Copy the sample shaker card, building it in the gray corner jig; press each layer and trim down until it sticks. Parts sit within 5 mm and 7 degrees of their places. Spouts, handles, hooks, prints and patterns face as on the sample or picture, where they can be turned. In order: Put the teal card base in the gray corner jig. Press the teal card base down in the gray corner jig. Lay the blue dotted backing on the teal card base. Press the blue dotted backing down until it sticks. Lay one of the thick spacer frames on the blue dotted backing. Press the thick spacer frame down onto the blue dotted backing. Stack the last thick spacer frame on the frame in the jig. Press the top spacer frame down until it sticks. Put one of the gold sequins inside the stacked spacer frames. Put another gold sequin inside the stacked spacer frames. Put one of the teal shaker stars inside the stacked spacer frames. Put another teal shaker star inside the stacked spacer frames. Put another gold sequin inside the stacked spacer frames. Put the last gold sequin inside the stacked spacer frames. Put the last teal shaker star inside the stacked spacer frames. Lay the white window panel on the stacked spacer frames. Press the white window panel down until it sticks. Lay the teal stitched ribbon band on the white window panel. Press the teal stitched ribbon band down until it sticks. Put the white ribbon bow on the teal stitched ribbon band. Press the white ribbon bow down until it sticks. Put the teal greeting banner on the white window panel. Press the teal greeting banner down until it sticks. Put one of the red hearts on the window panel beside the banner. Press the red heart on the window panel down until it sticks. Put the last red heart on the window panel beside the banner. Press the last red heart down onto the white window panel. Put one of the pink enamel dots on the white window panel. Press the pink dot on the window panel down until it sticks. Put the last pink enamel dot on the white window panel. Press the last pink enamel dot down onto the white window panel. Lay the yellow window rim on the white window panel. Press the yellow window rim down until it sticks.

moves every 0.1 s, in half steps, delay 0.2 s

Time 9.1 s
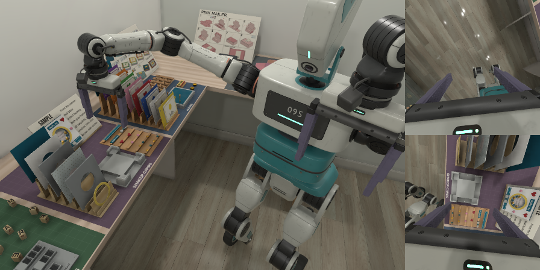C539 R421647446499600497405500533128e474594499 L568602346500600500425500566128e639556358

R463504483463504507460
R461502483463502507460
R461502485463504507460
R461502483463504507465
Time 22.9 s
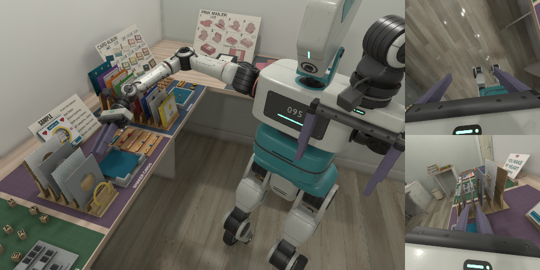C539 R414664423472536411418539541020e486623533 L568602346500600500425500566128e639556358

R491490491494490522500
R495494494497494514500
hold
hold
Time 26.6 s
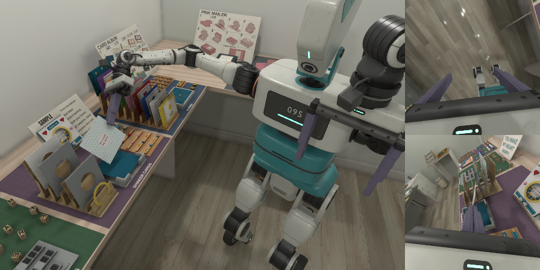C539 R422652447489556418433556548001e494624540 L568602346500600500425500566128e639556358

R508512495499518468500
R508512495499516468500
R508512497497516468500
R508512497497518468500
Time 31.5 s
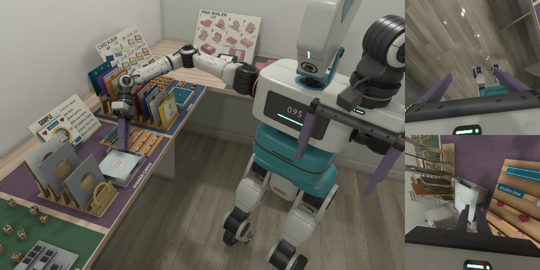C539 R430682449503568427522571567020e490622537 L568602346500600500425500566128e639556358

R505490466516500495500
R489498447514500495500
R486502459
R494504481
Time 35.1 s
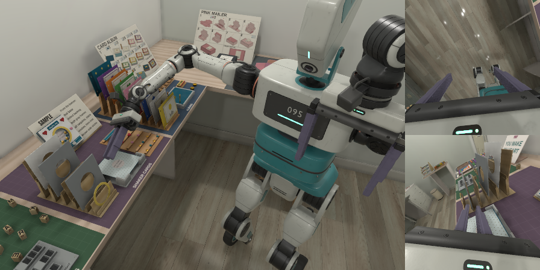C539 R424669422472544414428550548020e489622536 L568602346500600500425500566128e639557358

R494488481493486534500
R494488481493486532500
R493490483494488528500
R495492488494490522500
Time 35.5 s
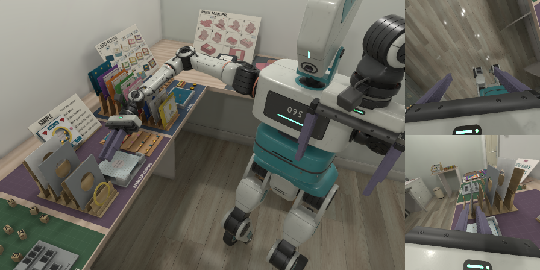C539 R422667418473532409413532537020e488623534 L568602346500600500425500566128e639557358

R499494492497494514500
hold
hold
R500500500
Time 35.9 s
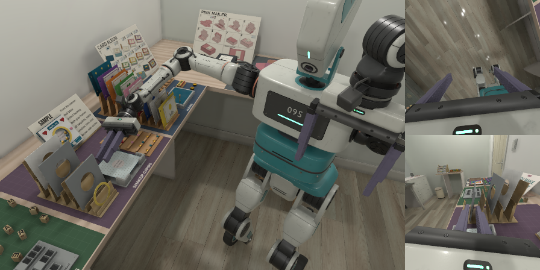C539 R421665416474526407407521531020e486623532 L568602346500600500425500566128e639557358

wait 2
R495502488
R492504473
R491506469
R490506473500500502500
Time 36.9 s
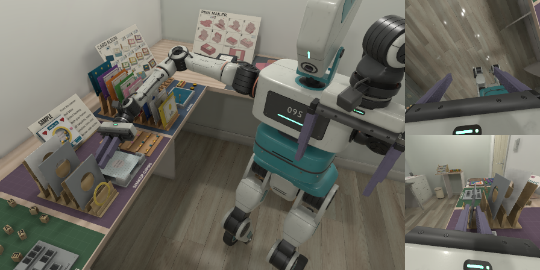C539 R419666409474525407407520531020e481620526 L568602346500600500425500566128e639556358

hold
hold
hold
hold
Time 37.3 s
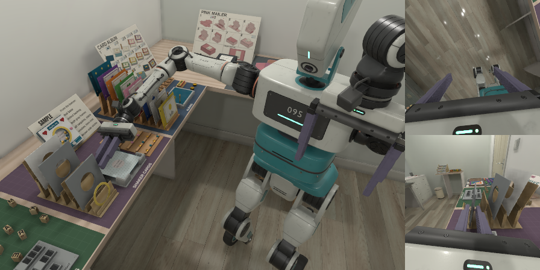C539 R419666409474525407407520531019e481620526 L568602346500600500425500566128e639556358

hold
R500496502
R503484514502500498500
R505472531504498498500
R510470545508496497500e532514543
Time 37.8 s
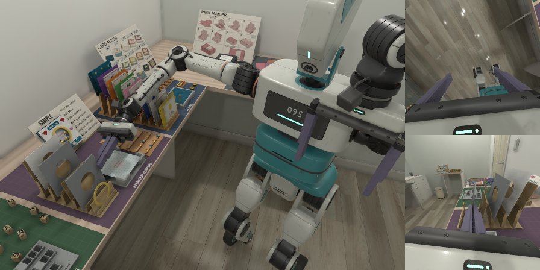C539 R419666409474525407407521531003e481620526 L568602346500600500425500566128e639557358

R515476556512496495500e536510543 Le502498498
R517480564516498495500e537506541
R522478576519496494500e540504544
R522470588521494492500
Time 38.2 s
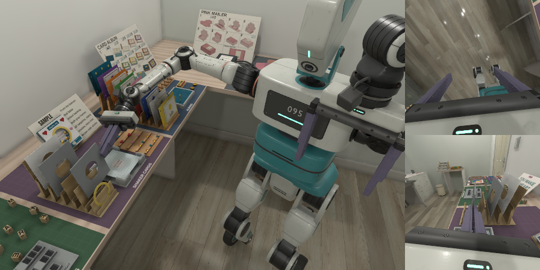C539 R421660418477531408407521531003e487623534 L568602346500600500425500566128e639556358

R524474592523496488500
R523474584519500484500
R515486558512504477500
R508498529505510470500
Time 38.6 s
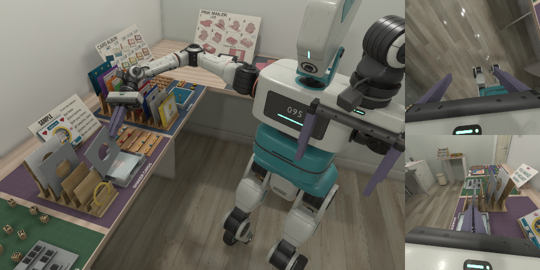C539 R426654437481547414408522532003e497623543 L568602346500600500425500566128e639557358

R503506508501514466500
R502506500499516466500
R500506496497518468500
R498508496497518468500
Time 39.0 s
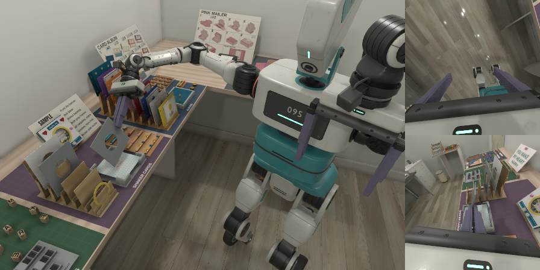C539 R428653445486555417416538539003e499622545 L567602346500600500425500566128e639557358

R498510498499518468500
R500510498499516468500
R500508498497516468500
R500506498497518470500
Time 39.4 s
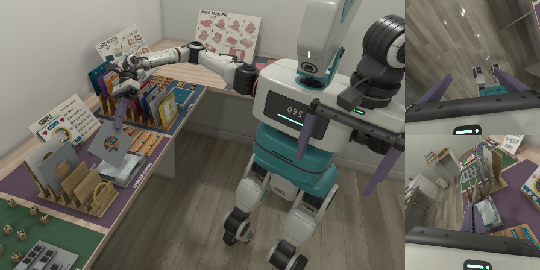C539 R428655445489556418435558549003e497621543 L568602346500600500425500566128e639557358

R498508498497518470500
R498508498497518468500
R498510500499516468500
R500508498499516468500
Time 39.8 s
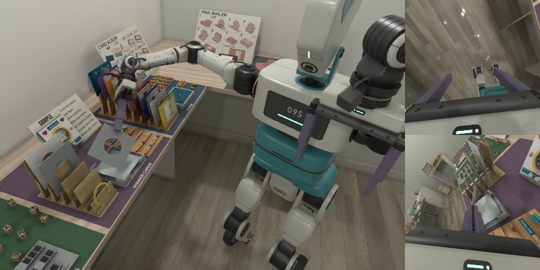C539 R428656444492557418458573554003e496620542 L568602346500600500425500566128e639557358

R500508498497518468500
R500508498497518468500
R500508498497516468500
R498508498499516468500
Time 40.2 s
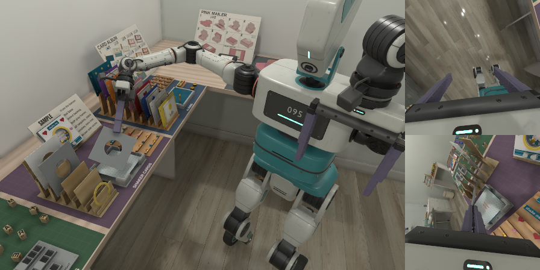C539 R428658444496557418484581557003e494620541 L568602346500600500425500566128e639557358

R500508498498516472500
R500506500498512478500
R500504502499508486500
R500502500
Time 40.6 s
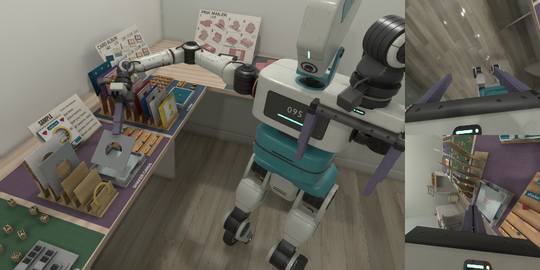C539 R428660443499556417511582555003e492619539 L568602346500600500425500566128e639557358

R500500500500500500500
R500500500
R500502500
R500514500
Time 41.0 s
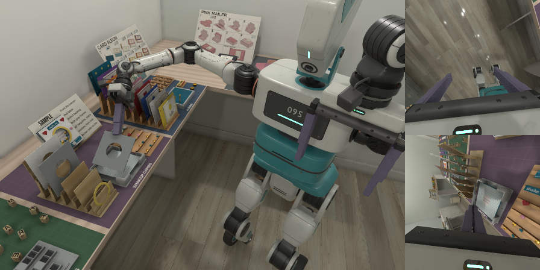C539 R428660444499555417518582554003e492619539 L568602346500600500425500566128e639557358

R500528498
R498532496
R498526496
R498518496
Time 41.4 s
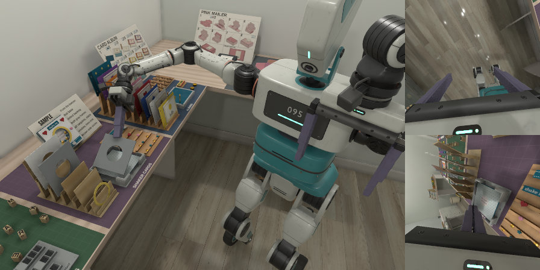C539 R428664443500555417518582554003e492619539 L568602346500600500425500566128e639557358

R498510496
hold
hold
R500500500
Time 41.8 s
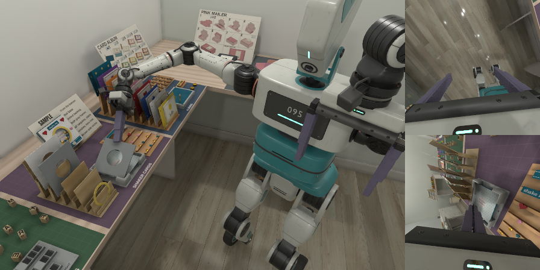C539 R428668442499555417518582554003e491619538 L568602346500600500425500566128e639557358

hold
R500500500500500500517
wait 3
R500502500
R502510504504500498500
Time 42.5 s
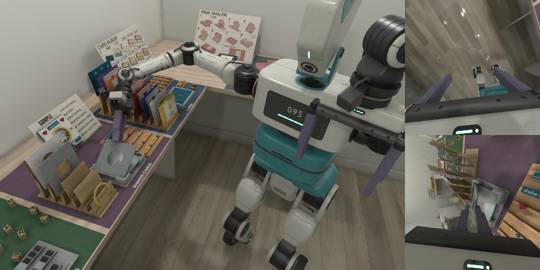C539 R428668442499555417518582554020e491619538 L568602346500600500425500566128e639557358

R503520510506500497500
R503528512510500497500
R503534512512500497500
R503534508512500497500
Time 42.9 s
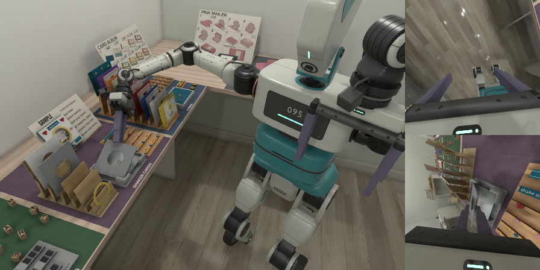C539 R428670443500557418519580556020e491619538 L568602346500600500425500566128e639557358

R503532508512500495500
R501528506512500495500
R502524504510500497500
R501518506
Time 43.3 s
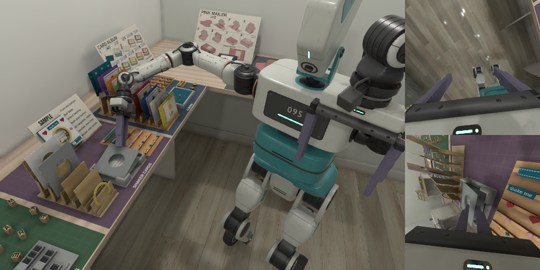C539 R429677446502565424521574564020e490619537 L568602346500600500425500566128e639557358

R503512508
R503508510
R503506512e505504506
R503502510e503504506
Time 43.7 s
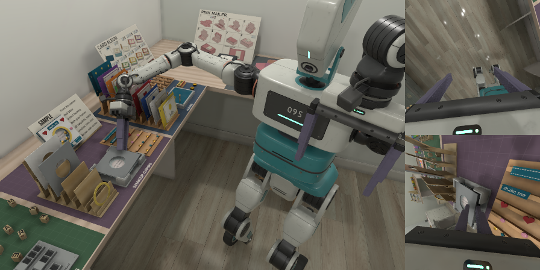C539 R429682447503568427522571567020e489619536 L568602346500600500425500566128e639557358

R504494504502500500500e504502504
R512486499508500497500e500498502
R521482492517500493500e496498498
R507486470519500494500e480502478
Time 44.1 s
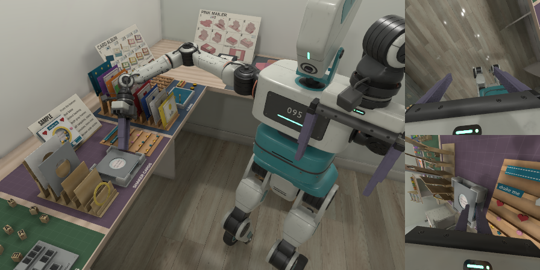C539 R430682449503568427522571567020e490620537 L567602346500600500425500566128e638557358

R488496449514500495500
R486502457508500497500
R494504479
hold
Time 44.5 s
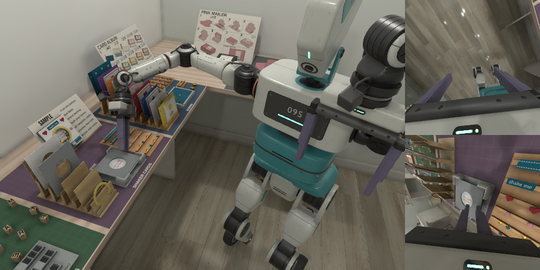C539 R431679443506576436525561575020e486620532 L568602346500600500425500566128e638557358

hold
hold
R500504500
R500510500
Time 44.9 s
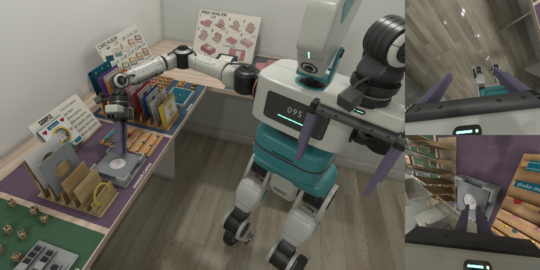C539 R430680440506577437526560576020e484621530 L568602346500600500425500566128e638557358

R500514500
R500516500
hold
hold
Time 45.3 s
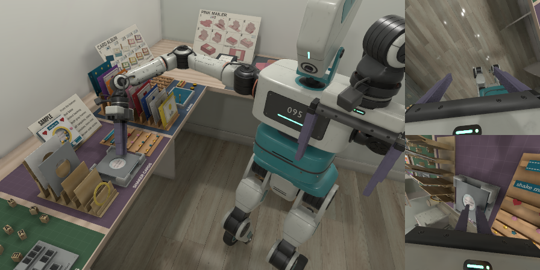C539 R430681440506577436526560576020e484621530 L568602346500600500425500566128e638557358

hold
R500498500
R498486498502498502500
R493482493499496510500
R489482491494492520500
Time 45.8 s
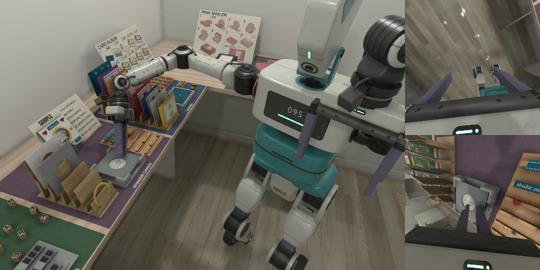C539 R430681440506577437526560576020e484621530 L568602346500600500425500566128e639557358

R483482488492488527500
R479484488493486532500
R477484486493486532500
R477482486491486533500
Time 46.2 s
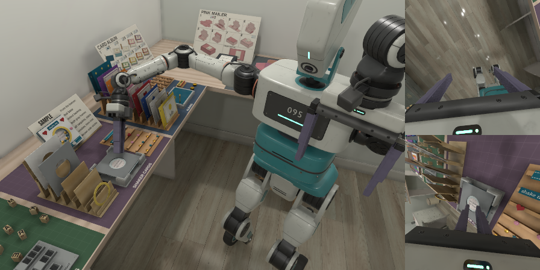C539 R428677439500575434513565575020e485620531 L568602346500600500425500566128e638557358

R477482486491486533500
R477482486491486533500
R477482484491486533500
R477484486493486534500
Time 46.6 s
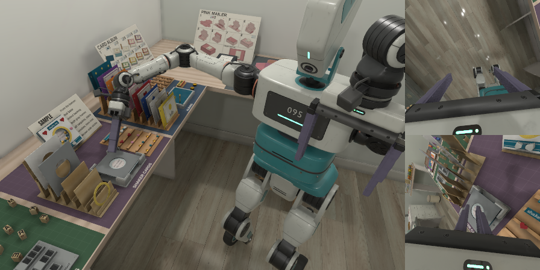C539 R423674436489570430488569571020e486620533 L568602346500600500425500566128e638557358

R479484486493486532500
R479482486491486531500
R477482486491486533500
R477482486493486534500
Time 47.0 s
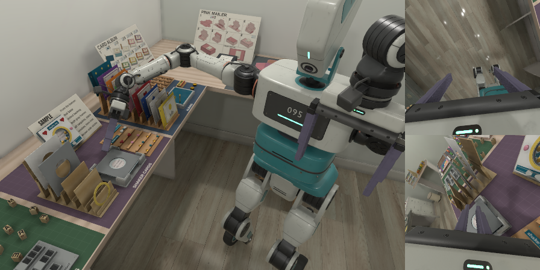C539 R418670432480562424463567564020e487620533 L568602346500600500425500566128e638557358

R477482484493486534500
R477482484491486533500
R477482486491486533500
R477484486491484533500
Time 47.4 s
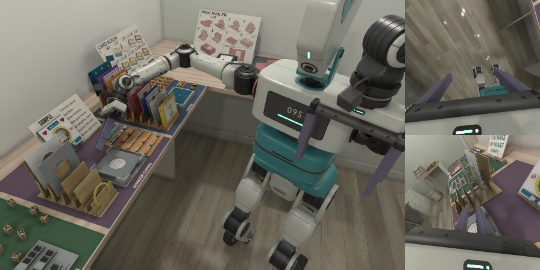C539 R413666429474552418440558555020e486620533 L568602346500600500425500566128e638557358

R477482486493484534500
R477482486493486534500
R477482486491486535500
R479484486491486533500
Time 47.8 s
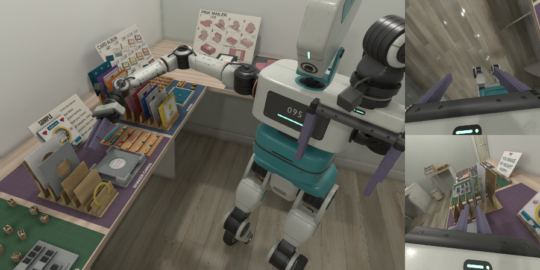C539 R408662426473540412422544544020e484621530 L568602346500600500425500566128e638557358

R483486488494488528500
R487488491496492522500
R493494493497496514500
R498498496
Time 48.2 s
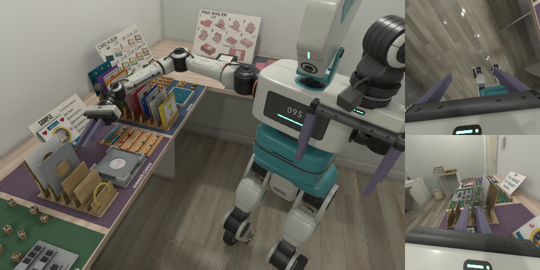C539 R403658423474528408409526533020e481622526 L567602346500600500425500566128e638557358

R500498500500498502500
hold
hold
hold
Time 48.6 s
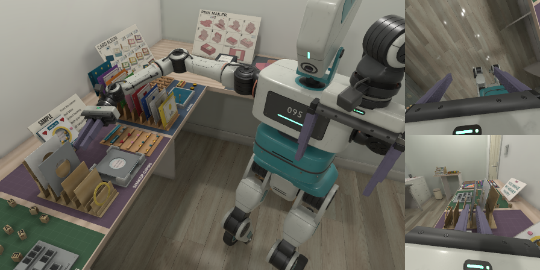C539 R402658422475525407407521531020e480623525 L568602346500600500425500566128e638557358

R495502486
R490504473
R489506469
R490506473
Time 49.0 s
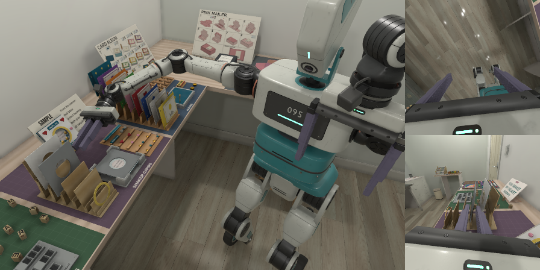C539 R401658420475525406407520530020e480623524 L568602346500600500425500566128e638557358

R495502484
hold
R500500500
R500500500500500500480
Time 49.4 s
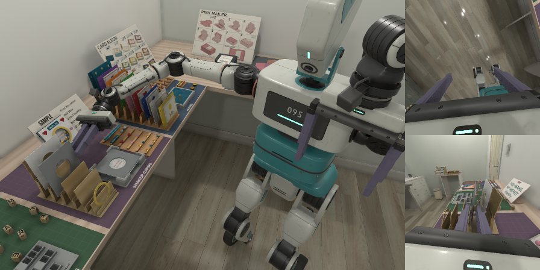C539 R400658416475525407407521531020e477624520 L568602346500600500425500566128e638557358

hold
hold
hold
hold
hold
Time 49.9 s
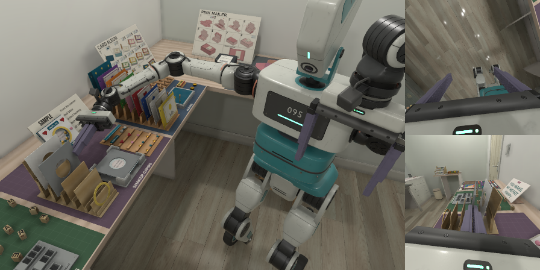C539 R400658416475525407407520531003e477624520 L568602346500600500425500566128e638557358

R500498502
R503486514502500498500
R507472533506500497500
R515464561514496495500
R523464584519494494500
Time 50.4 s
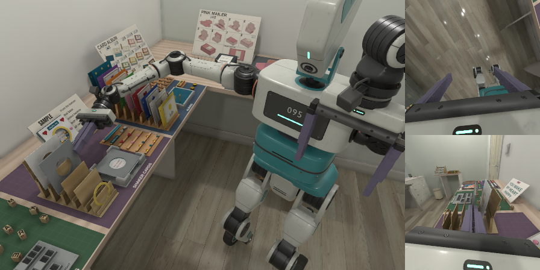C539 R400656418475527407407521531003e478623521 L567602346500600500425500566128e638557358

R526468597523494492500
R528470597523494492500
R526472591521496488500
R527478579519500484500
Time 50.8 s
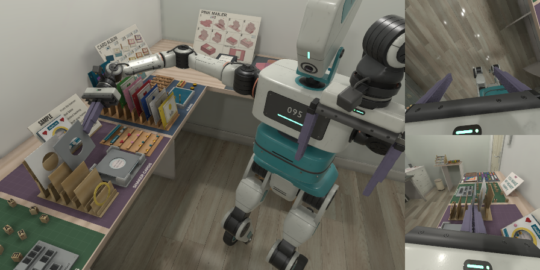C539 R405649436479541411407521531003e484620531 L568602346500600500425500566128e638557358

R524492550512506477500
R522504520505512470500
R520510502501514466500
R518512496499516466500
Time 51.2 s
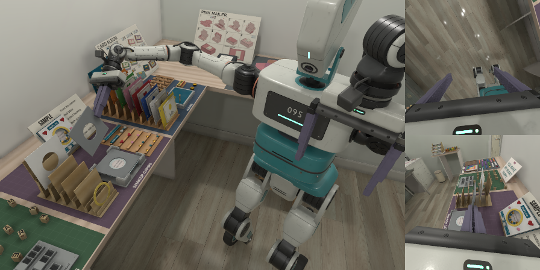C539 R411645450484553417412530536003e489620536 L568602346500600500425500566128e638557358

R519514492497516468500
R517514491497516468500
R517516491497518468500
R517514491497518468500
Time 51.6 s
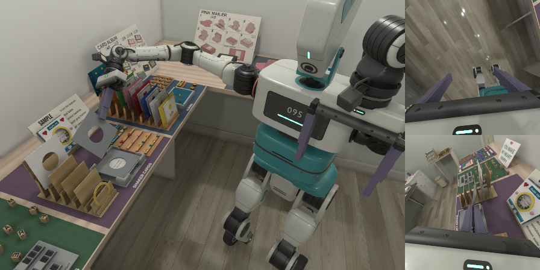C539 R415648450488556418427552546003e490619537 L568602346500600500425500566128e638557358

R517514493497516468500
R517514493499516468500
R517516493499518468500
R517514491497518468500
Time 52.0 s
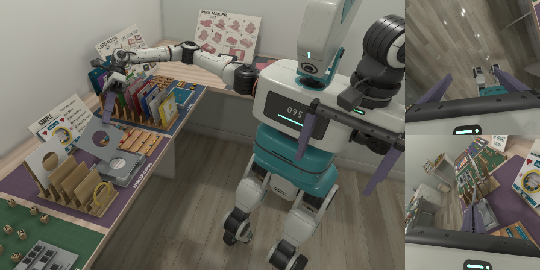C539 R418651448492557418449568552003e491619538 L568602346500600500425500566128e638557358

R517514491497516468500
R517514493497516468500
R517516493499516468500
R517514491499518468500e504504504
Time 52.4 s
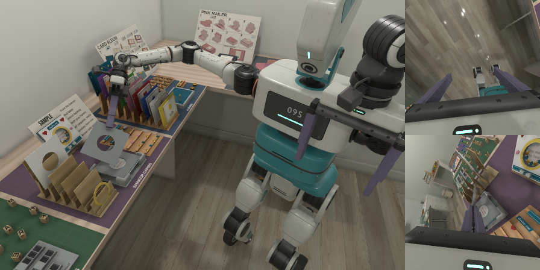C539 R422655446495557418475579556003e491619538 L568602346500600500425500566128e638557358

R517514491497518468500e504504504
R517514493497516470500e502502504
R515512493498514472500e502502502
R512508495498512478500
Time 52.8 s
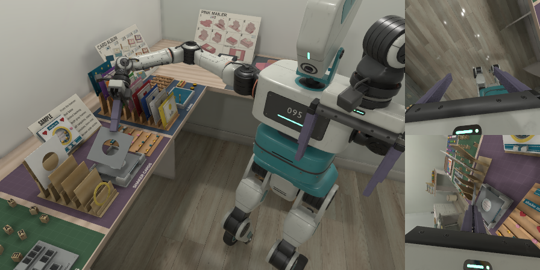C539 R426658444498556417503583556003e492619539 L568602346500600500425500566128e638557358

R506504497499506488500
R502502500500502496500
hold
hold
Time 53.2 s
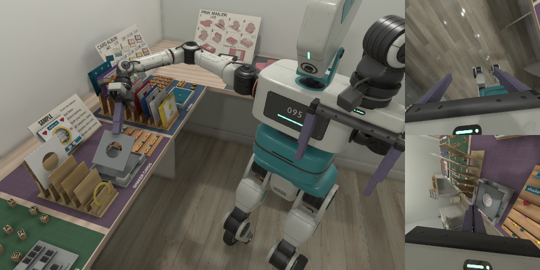C539 R428659443500555417518582554003e492619539 L568602346500600500425500566128e638557358

R500516500
R500530498
R498532496
R498526496
R498520496
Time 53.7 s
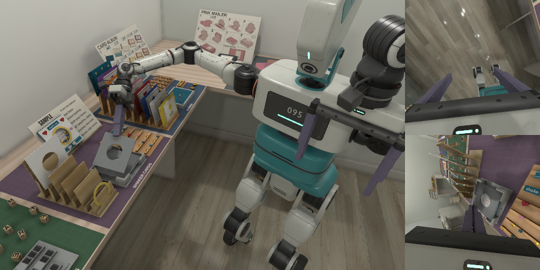C539 R428663443500556417518582555003e492619539 L568602346500600500425500566128e638557358

R498510496
hold
hold
hold
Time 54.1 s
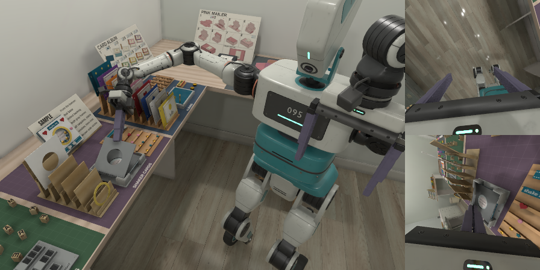C539 R427667442499555417518582555003e491619538 L568602346500600500425500566128e638557358

R500500500500500500517
hold
hold
hold
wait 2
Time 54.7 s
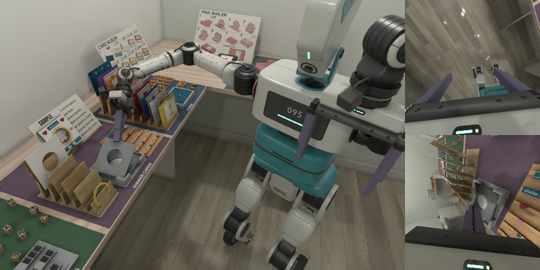C539 R428667442499556417518582555013e491619538 L568602346500600500425500566128e638557358

R500506502502500498500
R501516508504500498500
R503526510508500497500
R505532512512500495500
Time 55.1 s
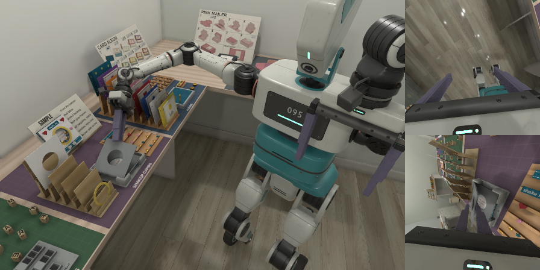C539 R428668443500556417519581555020e491620538 L568602346500600500425500566128e638557358

R505534510514500495500
R503532510512500497500
R501530508510500497500
R501526506510500497500
